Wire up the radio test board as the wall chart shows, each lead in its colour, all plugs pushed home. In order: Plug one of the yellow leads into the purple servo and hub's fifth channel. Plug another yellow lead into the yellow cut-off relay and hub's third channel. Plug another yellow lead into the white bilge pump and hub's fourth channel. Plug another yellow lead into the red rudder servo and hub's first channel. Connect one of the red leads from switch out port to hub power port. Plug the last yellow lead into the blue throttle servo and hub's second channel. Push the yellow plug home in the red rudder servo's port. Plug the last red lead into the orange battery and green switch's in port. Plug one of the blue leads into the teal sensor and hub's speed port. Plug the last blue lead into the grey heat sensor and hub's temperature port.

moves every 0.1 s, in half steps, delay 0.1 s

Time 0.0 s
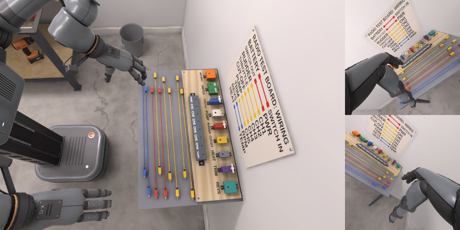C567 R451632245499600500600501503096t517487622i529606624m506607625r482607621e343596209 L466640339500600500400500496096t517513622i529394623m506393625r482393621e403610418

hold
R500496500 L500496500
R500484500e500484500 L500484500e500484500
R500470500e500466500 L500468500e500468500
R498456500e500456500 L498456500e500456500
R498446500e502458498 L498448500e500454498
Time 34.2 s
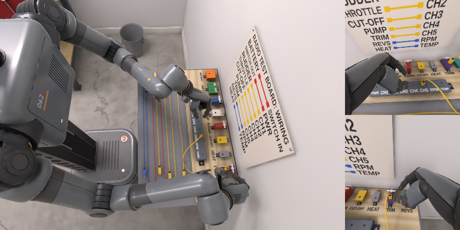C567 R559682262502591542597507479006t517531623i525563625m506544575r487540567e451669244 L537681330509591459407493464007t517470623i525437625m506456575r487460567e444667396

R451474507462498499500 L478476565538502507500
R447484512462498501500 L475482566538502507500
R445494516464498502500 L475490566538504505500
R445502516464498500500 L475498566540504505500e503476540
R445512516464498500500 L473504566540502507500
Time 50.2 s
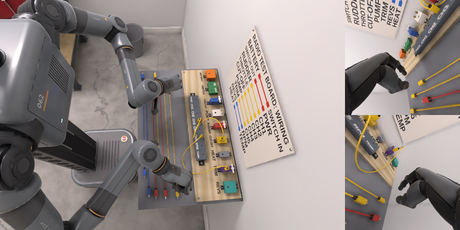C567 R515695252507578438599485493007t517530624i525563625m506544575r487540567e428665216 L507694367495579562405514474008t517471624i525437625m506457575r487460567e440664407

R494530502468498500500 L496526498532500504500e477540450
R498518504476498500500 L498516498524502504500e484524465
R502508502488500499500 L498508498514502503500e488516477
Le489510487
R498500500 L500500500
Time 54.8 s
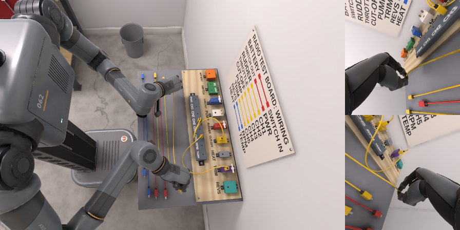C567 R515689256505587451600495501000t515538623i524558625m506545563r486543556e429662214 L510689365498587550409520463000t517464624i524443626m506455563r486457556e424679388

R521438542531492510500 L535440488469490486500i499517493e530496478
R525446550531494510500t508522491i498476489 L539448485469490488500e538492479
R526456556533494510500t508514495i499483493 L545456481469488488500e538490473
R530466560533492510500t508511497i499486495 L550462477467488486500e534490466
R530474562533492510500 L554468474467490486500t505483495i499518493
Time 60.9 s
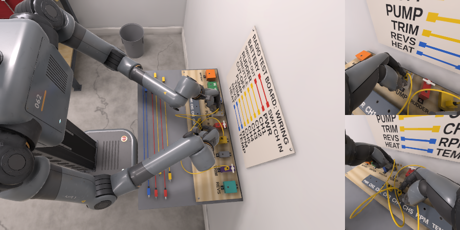C567 R540703315468577554593516532000t511538623i524555624m506545563r486543556e450671251 L559697340538580454437486424000t515464624i524445626m506455563r486457556e446669384

hold
hold
R502506498502500498500 L500510502504498500500
R500502496504500494500r500500501 L496502500504498498500t506478492i498521491
R500502496t508517494i499484493m500499503r500499503 L498500500504500498500t502492498i499508497
Rt506502499i500498498m500498507r500498506 Lt500501500i500500499
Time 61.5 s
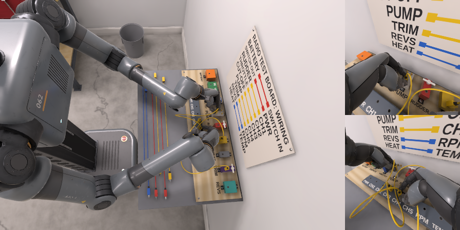C567 R540703315469577556593514533000t511538623i524555624m506545563r486543556e449672251 L558696340539581455437488423000t515464624i524444626m506455563r486457556e445670384

Rt505492501i501508500m500501508r500499506 Lt500502500i500500499
Rt505490501i501508500m500500509r500499506 Lt500502500i500499500
Rt504490501i501508501r500499505 Lt500502500i500499500
Rt501495500i500503500 Lt501505500i501495500m500500502r500501502
Rt500499500 Lt502507500i501491499m500500506r500501505
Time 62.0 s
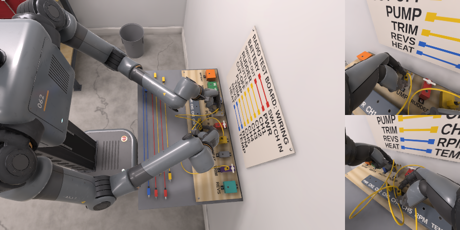C567 R541703314469577556594514533011t517527624i525565625m506544575r487540566e449672250 L558697340539581456437489423003t515467624i525441626m506455563r486457556e445670384

Rt499501500i500499500 Lt502504500i501494499r500501505
Li500498500m500500506r500501505
Rt500501500 Li500501500m500500505r500501505
Lm500501505r500501505
Rm500500499
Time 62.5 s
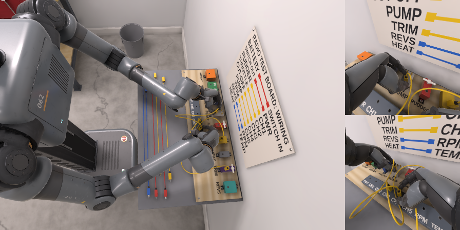C567 R541703314469577556594514533010t517528624i525565625m506544575r487540566e449672250 L558697340539581456437489423011t517472624i525435625m506455572r487459564e445670384

hold
Lm500500501
R500498500t500501500 L498498502t500498500i500501500
R500488498t500506499i499495499 L493492508i500502500
R500476496t501512497i499489497m500500497r500500498 L489482515
R503460492t502517495i499484494r500500497 L482468523
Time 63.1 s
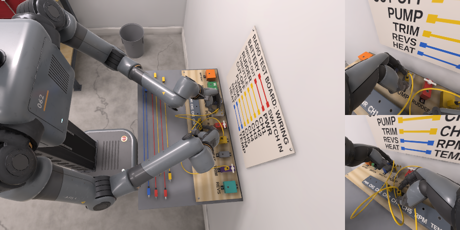C567 R541701314469577556594514532002t517533623i525560624m506544574r487540566e449672250 L557695342539581456437489423008t517471624i525437625m506456575r487460566e444670386

R503448486498500500500t499496501i500503501m500500501r500500501 L476458530
R499440480490502497500t499491502i500508503m500500503 L470450532508502505500
R494438476482504495500i501509503 L468446534518506507500e502490532
R488440469474506492500t500496501 L462450533525510510500e508484537
R482446465467508490500 L457456535531512514500
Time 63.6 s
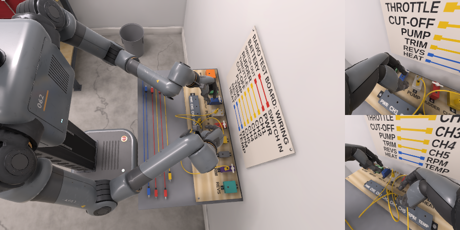C567 R540686308474584547595514528007t516529623i525563625m506544575r487540567e451670245 L549682350534587464434494425007t517470624i525437625m506456575r487460566e442669393

R475454460463508489500 L452464535535512514500
R469462456463508489500 L448472534535514514500
R463474453465508490500 L445480536535514516500
R459484453465508490500 L445486536535512516500
R457494453462508491500 L443496536535512514500
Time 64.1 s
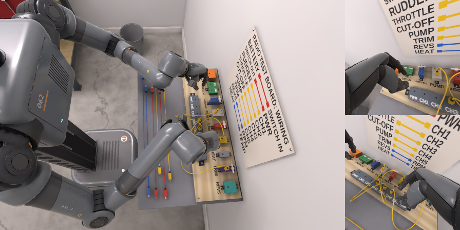C567 R534677296485597521598511517008t517529624i525563625m506544575r487540567e450668239 L536676360520597487427506432007t517470624i525437625m506456575r487460566e442666400

R455502453462508491500 L441502536535512514500
R455510455462508491500 L443508536535512516500e485486539
R455514457463508489500 L444512534535512516500
R455520459463508489500 L444516532535512514500
R455526461464508492500 L444522532535512514500
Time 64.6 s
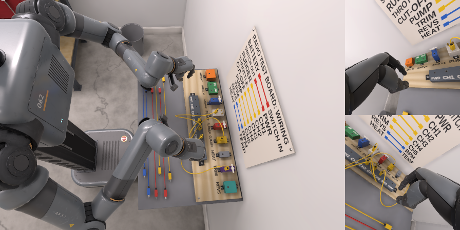C567 R522678283495599488600506507008t517529624i525563625m506544575r487540567e444667229 L520677370508598517418516445007t517470624i525437625m506456575r487460566e438663410

R456530463464508492500 L446528532535512516500
R458536463462508491500 L448532530533512516500
R462542467463508489500 L450536529533512514500
R464546471465510490500 L452544527533512514500
R468552476465510490500 L456550523535512514500e487486521
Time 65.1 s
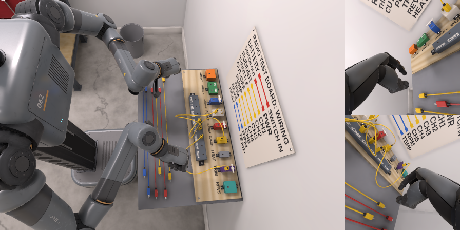C567 R510688271503588453600496498008t517529624i525563625m506544575r487540567e436666221 L504686380499587550410520462007t517470624i525437625m506456575r487460566e430660419

R473556480464508492500 L465556520535512514500e495490514
R481554489463508491500 L477552512533512514500e504496502
R490544497465508490500 L488544503531512514500
R498528502471508490500e510516531 L496528498527510512500
R500516502476506494500e500522532 L498518498521508509500
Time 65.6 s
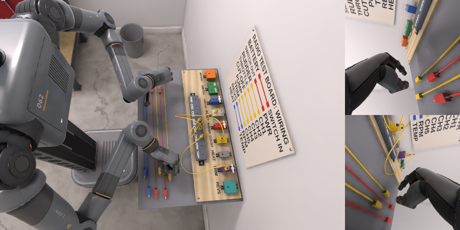C567 R506699267506570428599486494008t517529624i525563625m506544575r487540567e437667224 L499697384496569572404518477007t517470624i525437625m506456575r487460566e430659420

R498508502486504497500e490518523 L500508498512504505500
R498504500e487512513 L498504498504502502500
hold
hold
hold
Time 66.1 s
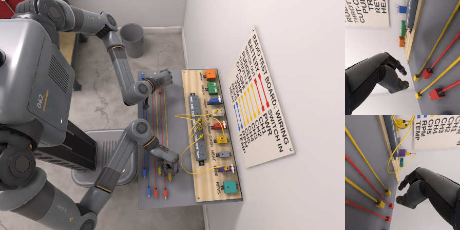C567 R505700267505563423598483493008t517529624i525563625m506544575r487540567e435671229 L498699384496563577403516481007t517470624i525437625m506456575r487460566e433659419

R502518502500496500500e484508503 L502510500500498500500
R502532502500492500500e472512504 L504520500
R500534502500492500500e478510502 L502524500500498500500
R502526500 L500522500
R506516500 L500520500
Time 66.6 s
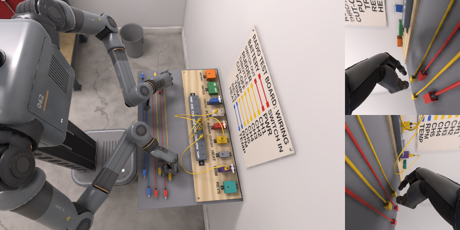C567 R506707268509563423599484498008t517529624i525563625m506544575r487540567e431673230 L499703384495563577403516480007t517470624i525437625m506456575r487460566e432661417

R510506501 L500518500
R512502503 L500514500
R510502501 L500510500
R504504500 L500508500
R498508500 L500508500
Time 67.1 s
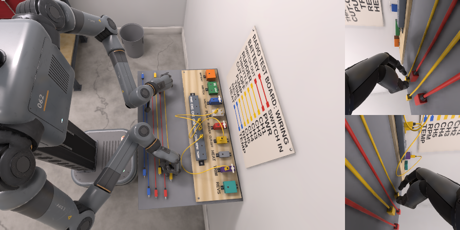C567 R508708268509563423599483498008t517529624i525563625m506544575r487540567e432673231 L499707384495563577403516480007t517470624i525437625m506456575r487460566e432662417

R496510500 L500508500
R498508500
hold
R500504500
Rt501504500i500498500 Lt500496500i500503500
Rt501506500i500496500 Lt500494500i499505500
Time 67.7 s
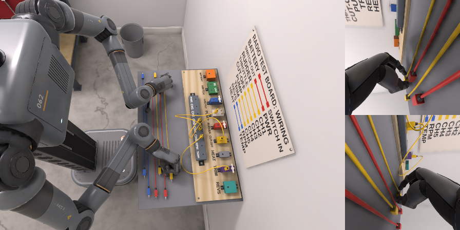C567 R508710268509563423599483498007t516530624i525563625m506544575r487540567e432673231 L499707384495563577404517480007t517470624i525437625m506456575r487460566e432662416

Rt501506500i500495500 Lt500494500i499506500
Rt500506500i499494500 Lt500494499i499507499
Rt500505500i499493500 Lt500494500i499508499
Rt501501500i500496499 Lt501495498i499509497
Rt502510496i499488495m500500499r500500499 Lt502486495i498518493m500500497r500500498
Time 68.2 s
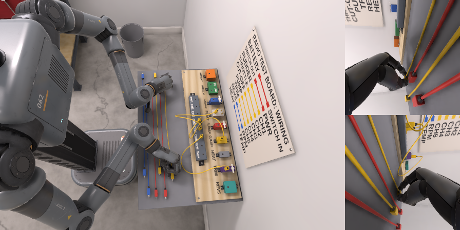C567 R508709268510563423598483498000t516536624i525560627m506544575r487540567e432673231 L499707383495563577404517480000t516464624i525440626m506456575r487460566e432662416

Rt503519492i498479490m500500497r500500497 L498506502t504477490i498527487r500500497
Rt503525489i498473487 Lt504475489i498527486m500500497
Rm500500497r500500497 Li498528486m500500497r500500497
Rt506523490i498474487m500500497r500500497 Lt507477490m500500497r500500497
Rt508522491m500500497r500500497 Lm500500497r500500497
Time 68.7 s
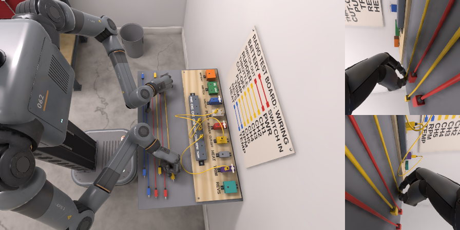C567 R508709268510563423598483498000t512540622i524558625m506544571r487540563e432673231 L499707384495563577404517480000t512461622i524442625m506456570r487459562e432662416

Rt509522491m500500497r500500497 Lt510477490m500500497r500500497
hold
Rt510522491m500500497r500501497 Lm500500497r500499497
hold
Rm500500497r500501498
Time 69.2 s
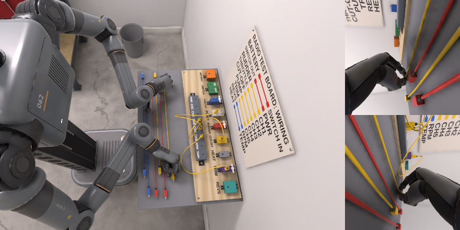C567 R508709268509563423598483498000t513539622i524558625m506544567r487541559e432673231 L499707384495563577404517480000t513461622i524442625m506456566r487459558e432662416

Lt510477490m500499498r500499499
hold
Ri498474487m500501498r500501499
hold
hold
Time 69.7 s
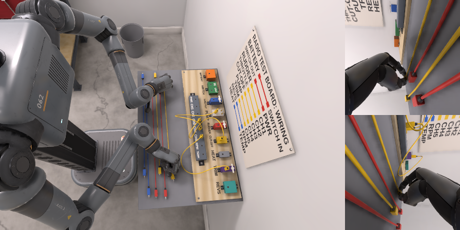C567 R508709268509563423598483498000t513539622i524558625m506545563r487542557e432673231 L499707384495563577404517480000t514461623i524442625m506455563r486458557e432662416

hold
R500488500508504501500t510523490r500501500 L498494500490500501500
R502470500518506497500 L500480500482500501500
R506446502526508494500t510520492i498477489 L504458502474500500500t510479492i498525488r500499500
R510432505532510494500t510513496i499484494 L506444500468502500500t510487496i498518493r500499499e486474533
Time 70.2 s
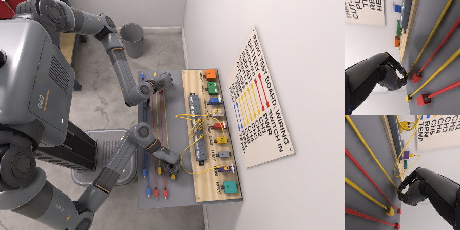C567 R508704269508572431598481492000t514539623i524558625m506545563r486543557e431673230 L500703383495572569404515478000t514461623i524442625m506455563r486457557e430660420

R517424509534512494500t509510497i499487495 L510436497466502500500t510488497i499516494e488472531
R525422512533512492500 L514434495466500498500t508484494i498519492e488478525
R535426518533510492500t504512496 L519436491466500498500t505480493i498521491
R540432525533510492500 L523438490466500500500t504481493i499519492
R546440531533510492500t502512496e541502541 L527442484466502500500t503486495i499514494
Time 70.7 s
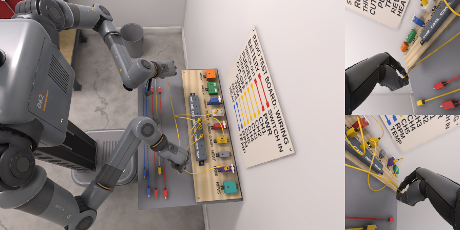C567 R516685274507589456595481476000t519536624i525559625m506545563r486543557e435674236 L504687381497590543403508475000t518464624i524442626m506455563r486457556e427655425

R552448536535512490500e543498543 L531446480466502498500
R556458538535512492500 L536452474466500498500
R557464540535510492500t503514495i499486494 L540460471466500498500
R559470544535510492500t503517494i499483493 L544468469466502498500
R559474546533510490500t503519493i498481492 L544474467464502498500
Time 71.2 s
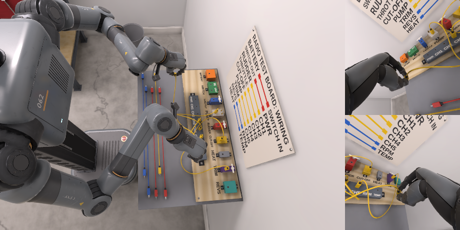C567 R531675286510598485590485460000t518536624i524558625m506545563r486543557e446673250 L514675372498599513403502475000t518464624i524442625m506455563r486457556e431656423

R559482546533510490500t504522492i498479491 L547482463464500498500
R559488548535510490500t505524490i498477489e534486528 L547490461466500498500t503485495i499515494r500500501
R559494550535510492500t506526489i498475488e535480516 L547498459466500498500e518512477
R559500550535510492500e533478510 L547506459466500498500t503482494i498518493
R556508554535510490500e530478502 L547514461466502498500t504480492i498520491
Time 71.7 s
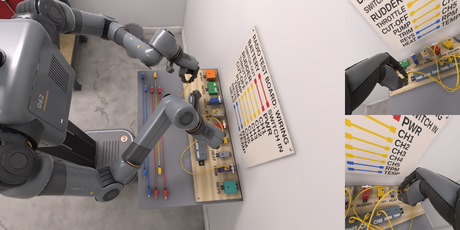C567 R548672300517597515585493447000t515538623i524557625m506545563r486543557e455669258 L526673361499598481403495476000t517464624i524442625m506455563r486457557e436660416

R552516554535512490500t508525489e528480496 L545524463464502498500t505478491i498523490
R548526553535512492500e520486501 L540536467464500498500t506476490i498525488
R542540553535510492500e510494503 L536546470466500498500t506474489i498527487
R527556546535510490500e490508501 L528554476466500496500i498527486
R510568535535510490500e474518492 L521560481466500496500
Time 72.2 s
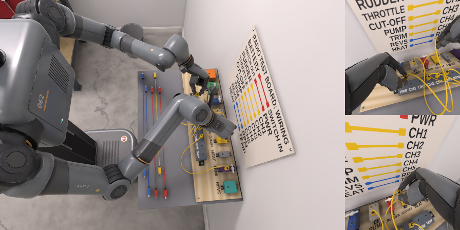C567 R560680315527587541578505438000t515538623i524558625m506545563r486543557e459666258 L537683351500587451403489480000t515463623i524443625m506455563r486457557e435666409

R495564522531508492500e471520480 L511556489470500498500t508474489
R485552507522506496500e469520480 L504544496478500498500
R486534499512504497500t508522491i498477489e475516488 L500528500488500499500t508477491i498524489
R490518499t504514495i499484494 L500516500t508485495i499516493r500500499
R496508500t503511497i499488496 L500506500t507487496i499513495
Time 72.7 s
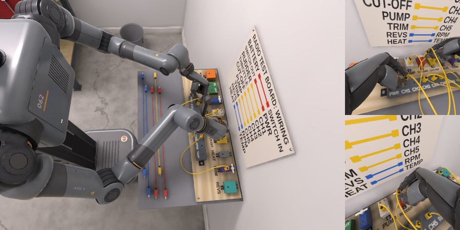C567 R558692318533578554575513435000t515538623i524558625m506545563r486543557e453670255 L539692349501577437402487483000t516463623i524443625m506455563r486457556e430669406

Ri499487495
hold
R498500500502500500500t504513496
R498500500
hold
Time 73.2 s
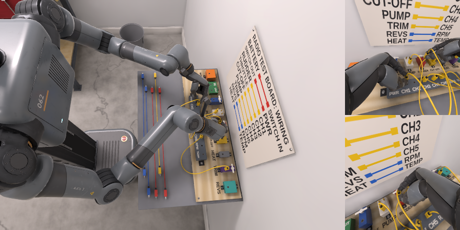C567 R558692318533577554575513435000t514537623i524557625m506545563r486543557e453671255 L539693349501577437402487483000t517464624i524442625m506455563r486457556e430669406

L500502500
R500502500500500502500
R504506500501500510500 L498506502502500500500
R506508500501500520500 L496512502504500500500
R504506500501500518500 L498512500
R502504500501500514500t504514496i499486495 L498508500502500500500
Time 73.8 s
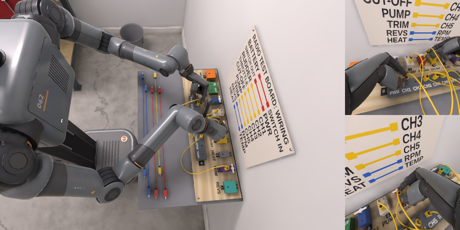C567 R558693318526579555573521435000t514537623i524557625m506545563r486543557e456669257 L539695350501579438402487482000t517464624i524442625m506455563r486457556e430670406

R502502500t504513496i499487495
hold
hold
hold
hold
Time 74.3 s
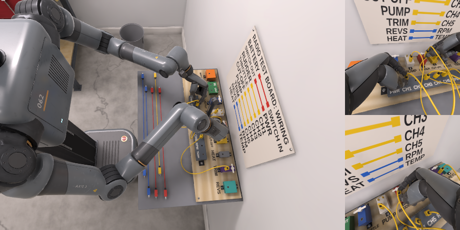C567 R558694318523580555572524435000t514537623i524557625m506545563r486543557e457668258 L538695350501579439402487482000t517464624i524442625m506455563r486457556e430670406

Lt503486496r500500501
hold
hold
hold
hold
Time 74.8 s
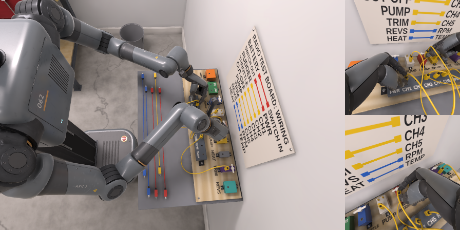C567 R558694318523580555572524435000t514537623i524557625m506545563r486543557e456668258 L538695350501579439402487482000t517464624i524442625m506455563r486457557e430670406

hold
hold
R502500498502500500500 L502502498
L502502498500500502500
R502502498 L500502498
R502504500
